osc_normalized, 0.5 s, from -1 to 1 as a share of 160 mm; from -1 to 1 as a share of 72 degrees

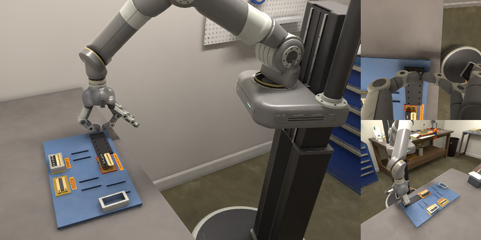R 651 -85 916, 1 0 -100, -95 -30 -1, 6, tips 0 -16 158, 30 123 158, 0 14 160, -30 125 157. Base. Camera 514 965 1566, -13 -85 -51, -99 12 4

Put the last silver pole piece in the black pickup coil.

[-0.003, 0.000, -0.051, 0.001, -0.003, 0.003, 0.92, 0.000, 0.000, 0.000, 0.000, 0.000, 0.000, 0.000, 0.000, 0.000, 0.000, 0.000, 0.000, 0.000, 0.000, 0.000]
